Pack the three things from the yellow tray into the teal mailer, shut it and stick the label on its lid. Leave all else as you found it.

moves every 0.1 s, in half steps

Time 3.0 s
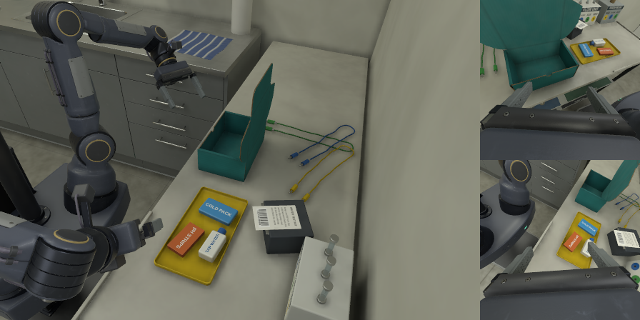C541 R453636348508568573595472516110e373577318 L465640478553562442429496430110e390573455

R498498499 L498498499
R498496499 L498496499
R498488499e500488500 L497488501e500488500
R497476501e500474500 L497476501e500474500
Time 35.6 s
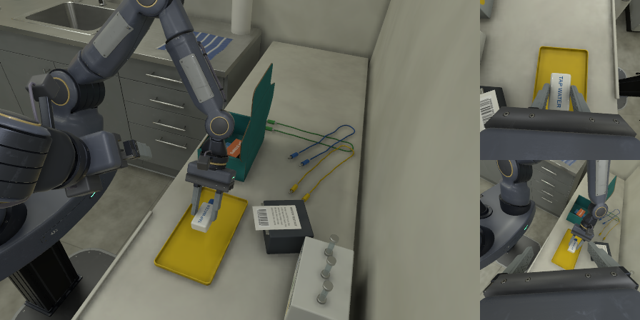C541 R453591348508568573595472516110e373531318 L485660381488586451405504531041e456550441

L471468598499480497500
L480466599498482499500
L487464598500482500500
L496462598500482500500
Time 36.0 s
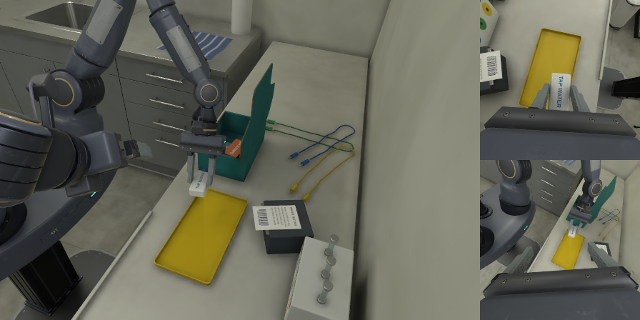C541 R453591348508568573595472516110e373531318 L481652402496586449402505517041e443541456

L505462599500482500500
L514468599499482502500
L523472599499480502500
L534478601499480502500
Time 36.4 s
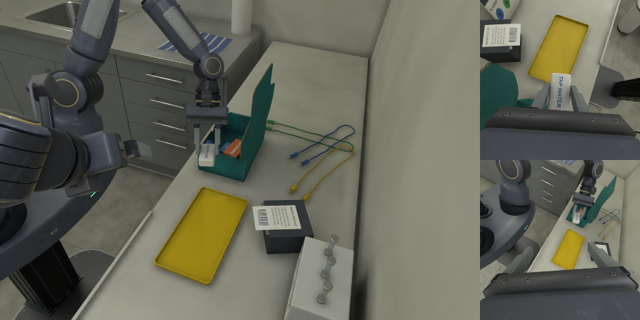C541 R453591348508568573595472516110e373531318 L485646422502585448400505504041e432537464

L540486597501482503500
L546496596501482503500
L549506593501482503500
L553516591501484503500
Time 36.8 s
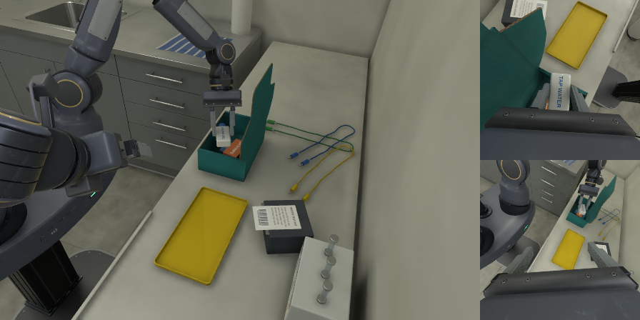C541 R453591348508568573595472516110e373531318 L496645445508585449401503489041e435540467

L551524585500484504500
L546524575500486504500
L532518554501490503500
L518510530
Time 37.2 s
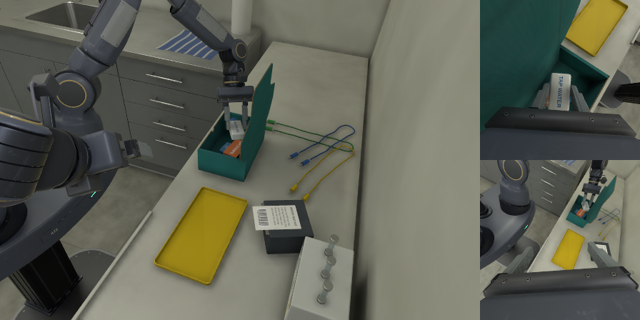C541 R453591348508568573595472516110e373531318 L505650459510586449402499480041e444547470

hold
hold
hold
hold
hold
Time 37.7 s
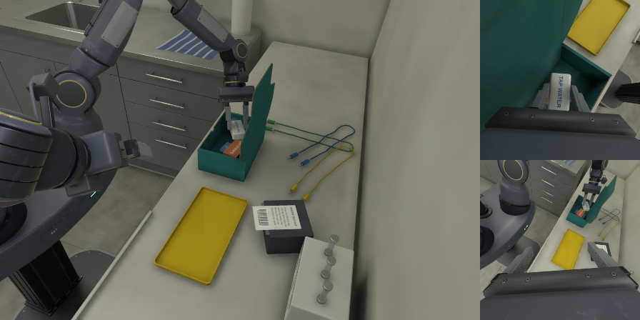C541 R453591348508568573595472516110e373531318 L506650460510586450402500480041e444548471

L497496496
hold
hold
hold
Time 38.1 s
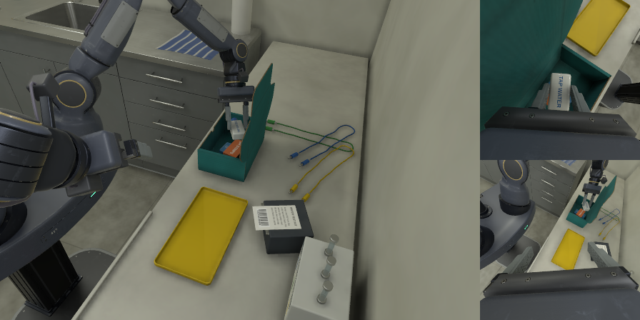C541 R453591348508568573595472516110e373531318 L506650459510586450402500480041e444547470

L499522497
L500546496
L497560496
L497558501
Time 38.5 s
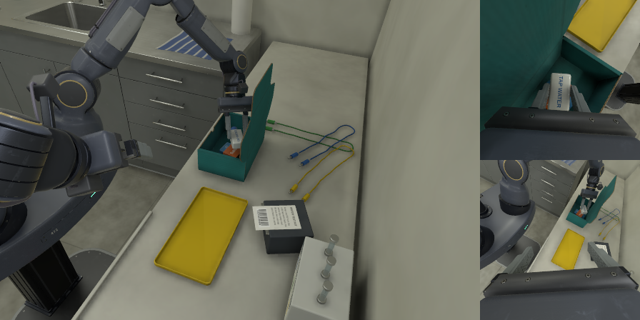C541 R453591348508568573595472516110e373531318 L506660459510586450402500480041e449551472

L497546501
L498532499501500498517
L498516499
L498506499
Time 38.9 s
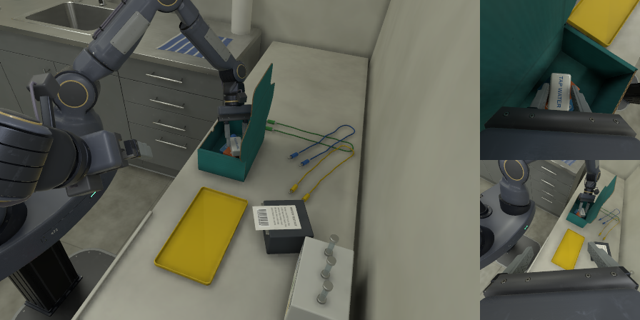C541 R453591348508568573595472516110e373531318 L506667459511586450402500480051e452556473

hold
hold
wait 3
R497500496497504501500 L496474500
R498502492494508503500 L496450500
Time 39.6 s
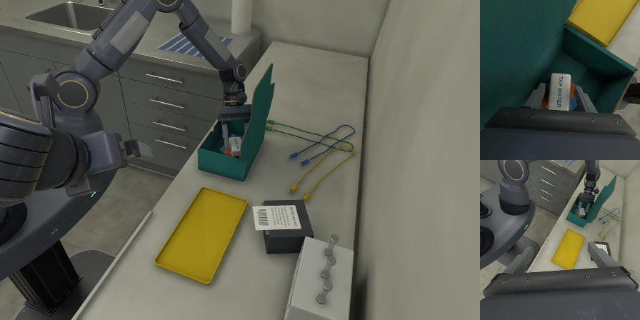C541 R453591348509569572595472515110e373531318 L506665459511586450402500480058e451555473

R495504488490510506500 L496434498
R499506486486512508500 L494428494497502501500
R501506485484516509500 L481418485493508501500
R502506483485516507500 L463416471489514499474
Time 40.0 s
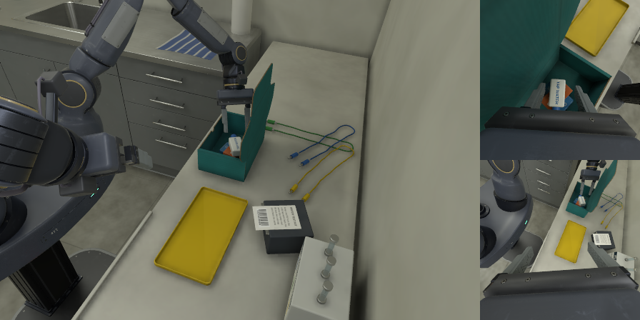C541 R453592345511576564597479508110e371531319 L504650457509585448402500482058e443547470

R501508482485516507500 L454416454488516498500
R506510481485518507460 L454414443487516500500
R511512481485518507460 L460414435487514500500
R516516479486520508460 L468414430488514500500
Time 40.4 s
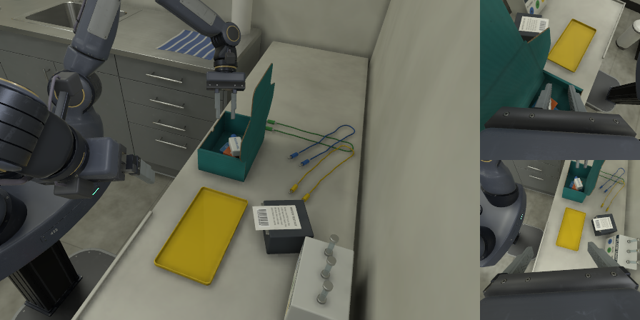C541 R455594341514584553599485497110e371530320 L495631446504579439400500493032e431538468

R520518479487520507500 L478418428488514500500
R530520475487520507460 L488416423487514502500
R537526470490520506460 L499420422487514502500
R543532467491520504460 L508420418488514500500
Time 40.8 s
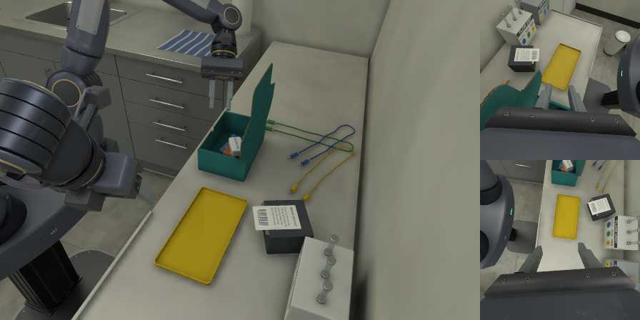C541 R462599336516589543598490483064e376531321 L493613430497574433400499504032e425535466

R547534464494520503468 L518424417487514500500
R546534461498518504500 L525428418486514501500
R542534457504514502500 L531432419487512502500
R537534454507512499500 L536436417488512500500
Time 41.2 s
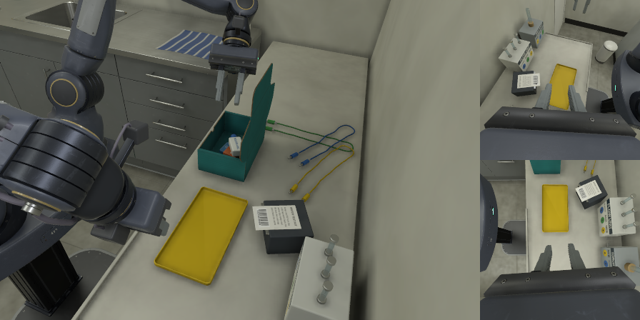C541 R471606328518590539596492472032e387534321 L497600414490568428401498513032e430536463

R528532449512510500500 L542438416488512500500
R516528445516508500500 L543442417487512502500
R506526444520506497500 L544444415486514501500
R495520447523504496500 L543446414486514501500
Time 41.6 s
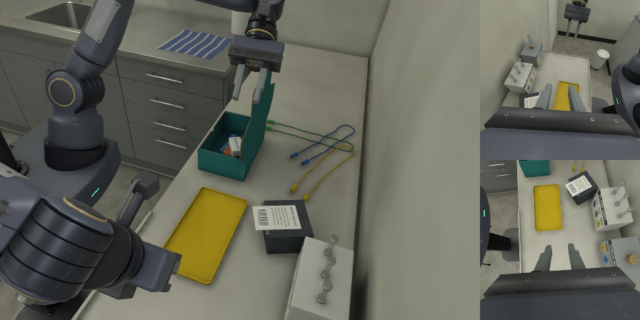C541 R477613317521586547594496465032e394539315 L507587396481562423403499523032e443542456

R488512455523500496500 L541448413485514503500
R485508465520498497500 L536452417485512503500
R488506475515498497500 L528460429487510502500
R491502484511500497500 L517470448490508501500
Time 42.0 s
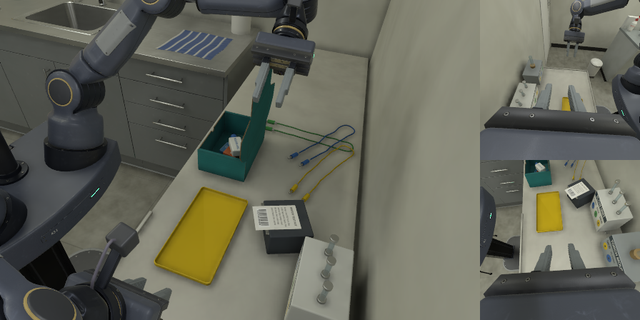C541 R475616307524576560593499464032e396543308 L516575375471552420406499533032e458552445

R493500492505500498500 L505482473493504501500
L499492493
hold
hold
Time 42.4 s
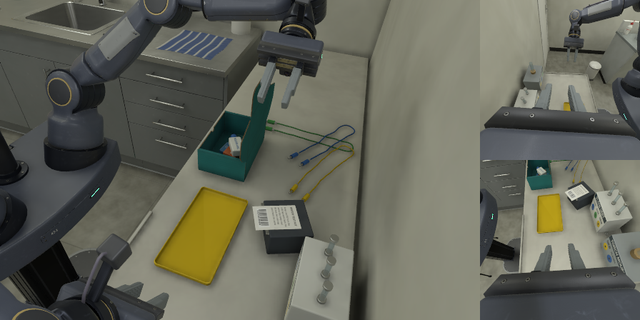C541 R474617306524574562593499464032e397544306 L517573372469550419406500535032e461555442

hold
hold
R496498503 L498500504
hold
hold
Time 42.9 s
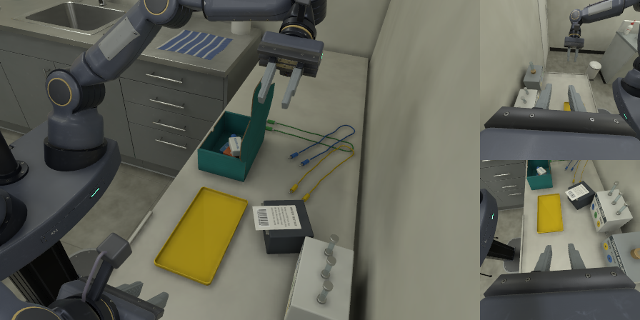C541 R474617306524574562593500464032e396544307 L518573372470550419406500535032e461555442

hold
hold
B498504500
B496512501
B493522501
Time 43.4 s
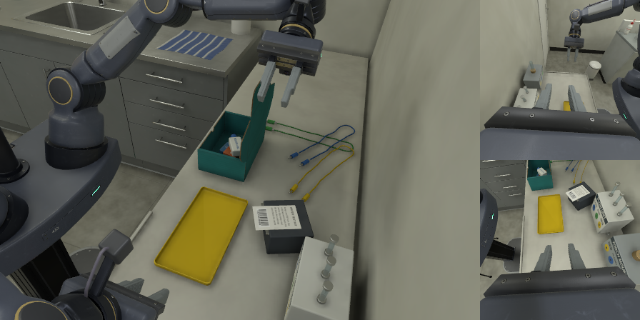C541 R474617308524574563593500464032e396544309 L517573373470550419406500535032e461555444

L499498511 B490530502
B486537502
B484543502
B482550502
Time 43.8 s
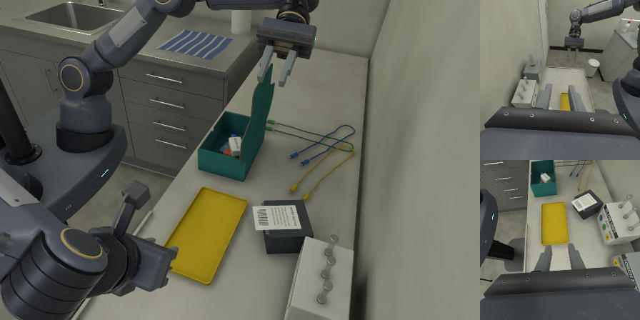C541 R475617328524574563594499465032e397544326 L518573395470550419406500534032e461555462

B481556503
B479559503
B478561504
B477564504
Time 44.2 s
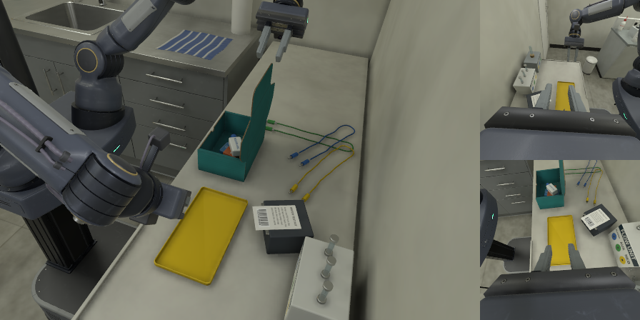C541 R476617357523574563594500466032e398544353 L519573424471550418406500533032e460555490

B477566504
B477566503
B478562503
B479559503
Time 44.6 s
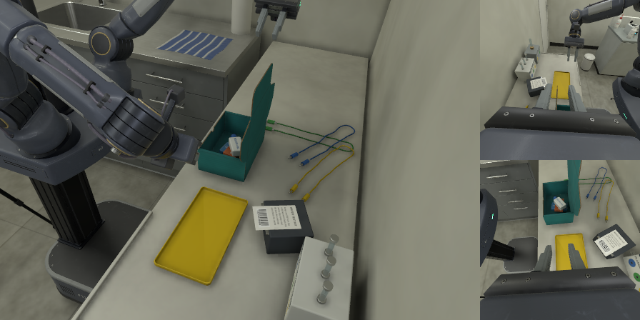C541 R477616389522575563594500467032e399544383 L519573456472550418405500532032e460555521

B480556503
B482551503
B484545503
B487538502
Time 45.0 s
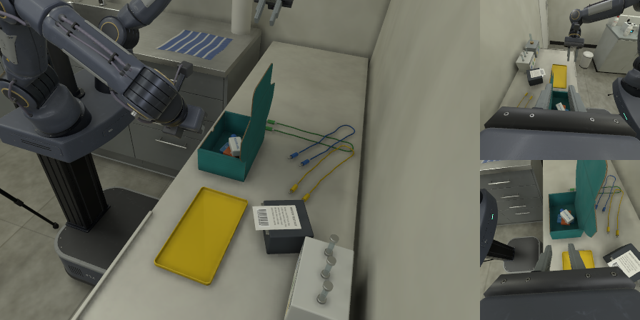C541 R478616410522575563595499468032e400544408 L519573478472550418405500532032e460555545

B489531501
B492522501
B495514501
B498506501
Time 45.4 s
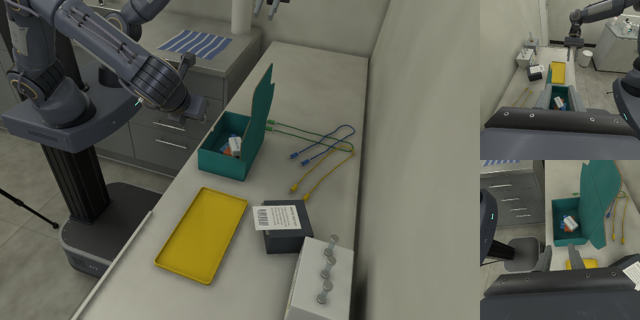C541 R478616422522575563595499468032e400544419 L519573490473550418405500531032e459555557

hold
hold
hold
hold
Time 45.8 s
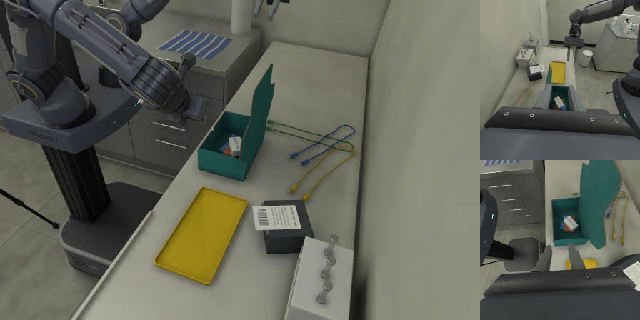C541 R478617422522574563595500468032e400544419 L519573490473550418405500531032e459555557

R519502494 L506520501498498499500
R542508482 L515544497496494498500
R565516474500502500500 L526568494497494496500
R576520469 L529578493497496496500
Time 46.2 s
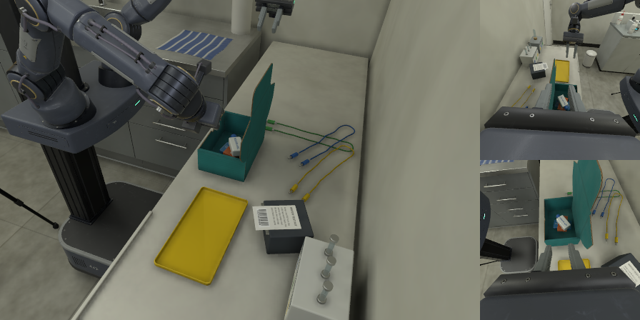C541 R489619417522575563595500468032e408550417 L523584489476549416404502528032e460556558

R583524470 L532586495500498500500
R581526473500498500500 L534582496502500501500
R566528484 L527570492504504502500
R549528495501498498500 L516552488504506502500
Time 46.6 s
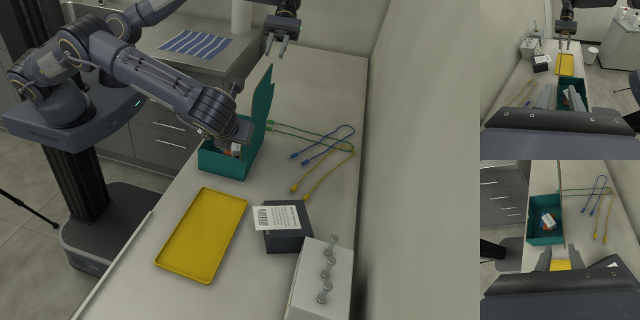C541 R505625412521575563595500469032e424568414 L530601487474550417405500530032e468567555

R522514501 L504526493502504501500
hold
hold
hold
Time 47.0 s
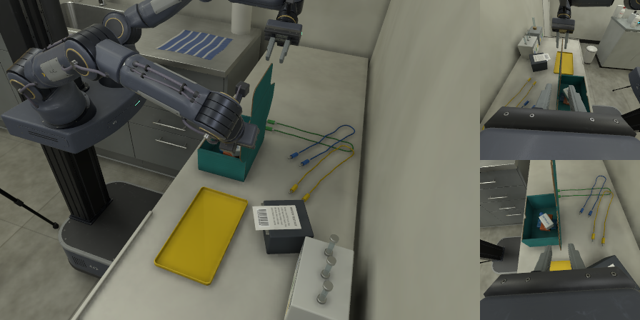C541 R507627412521574564595500469032e426573414 L531603486473550418405500531032e470570554

R501516514 L493510480500502500500
R503532529500502500496 L485520460500502500496
R505536532 L482524454
R506532531 L483522461
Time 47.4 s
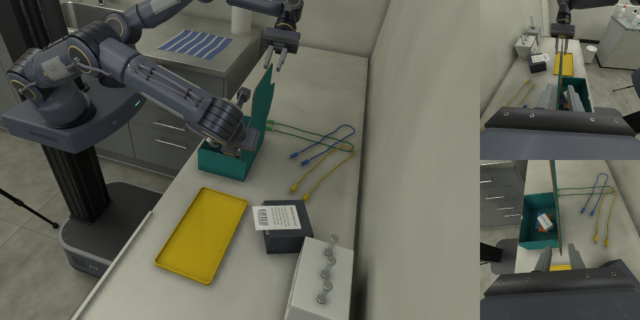C541 R508633418521574564595500468030e427572415 L528608478472550418405500532028e470570551

R505528528 L484520466500500500496
R504524523500500500496 L488516473
R502514513 L493508485500500500496
R499504506500500500496 L496502495
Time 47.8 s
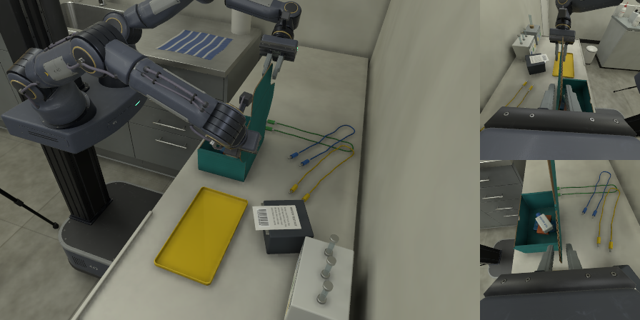C541 R509638421521574564595500468020e428572417 L527611473472550418405500532020e470570549

L497498501501500498496
R497496501498500499496
L497498501500500500496
R497498501500500500496
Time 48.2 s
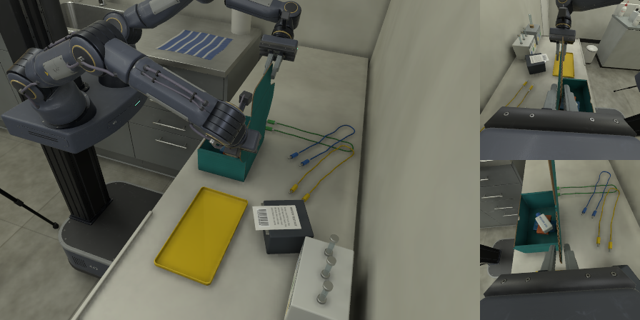C541 R509637422521575563595500468012e428572417 L527611473472550418405500532012e470570549

L497498501500500500497
R497498501500500500497
R497498501 L497498501498500499497
R497498501500500500497
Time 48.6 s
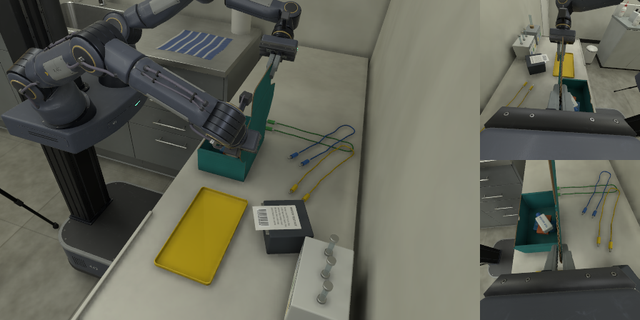C541 R509637421521574563595500468003e428572417 L527611473472550418405500532003e470570549

L497498501500500500497
R497498501500500500497
hold
L496498503500500500506
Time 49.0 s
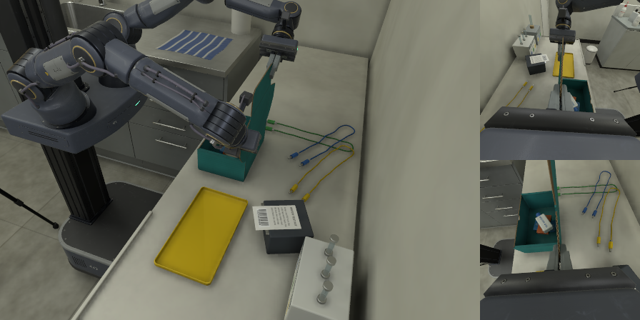C541 R509637421521574563595500468002e428572417 L527611473472550418405500532002e470570549

R497498501500500500506
hold
hold
hold
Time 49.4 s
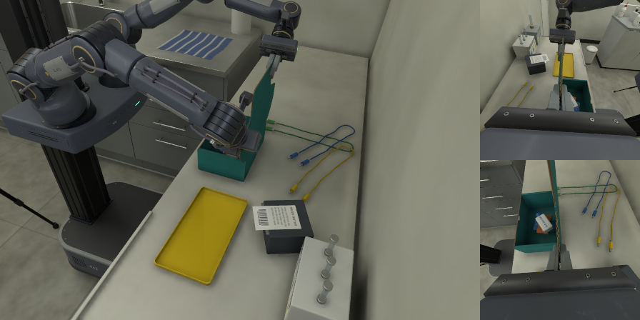C541 R509637422521574563595500468002e428572417 L527611473472550418405500532002e470570549

hold
hold
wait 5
L492498502496500486500
L488498505491500475500
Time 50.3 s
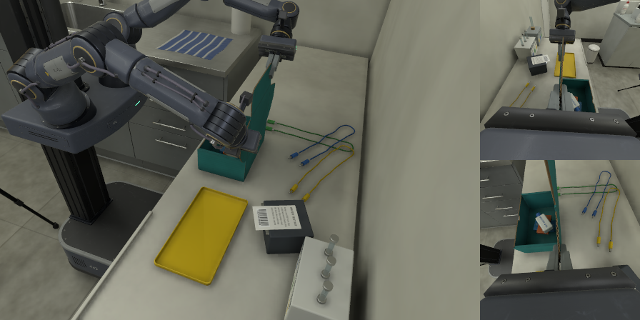C541 R509637421521574563595500468003e428572417 L526611474476550417405507532002e469568550

L485498507489500469500
L485500507490500465500
L485502506489500462500
L485502506489500462500
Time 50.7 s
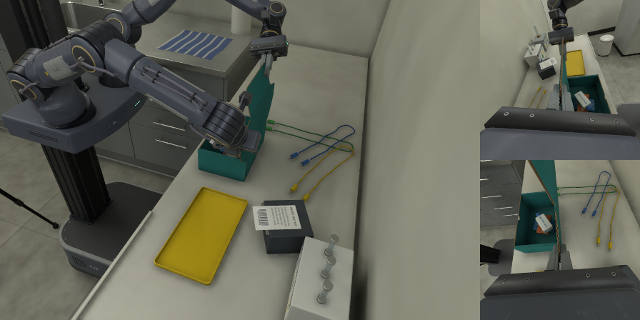C541 R509637421522574563595499468003e428572417 L523611474489547413410533530002e463560558

L485502506488500464500
L488504505488502464500
L488504505488502464500
L488506505489500462500
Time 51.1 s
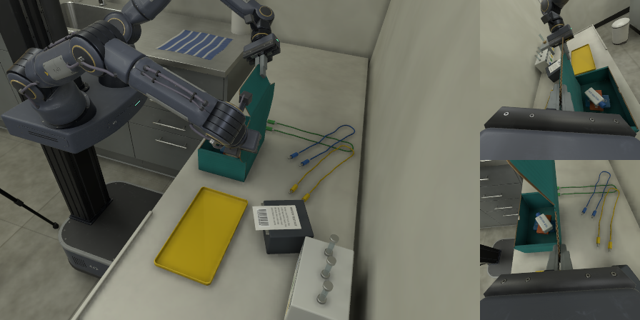C541 R509637421522575563595499468003e428572417 L521612475499542409421555527003e459556565

L488506505487500461500
L488508505486500463500
L488508505488500464500
L491508504488500464500
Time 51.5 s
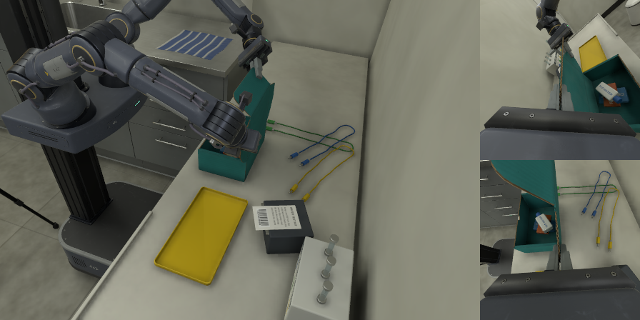C541 R509637421522575563595499468003e428572417 L519615476510531405442579519003e458558574

L491510504489502462500
L491510504489502462500
L492510502488500464500
L494510503488500464500
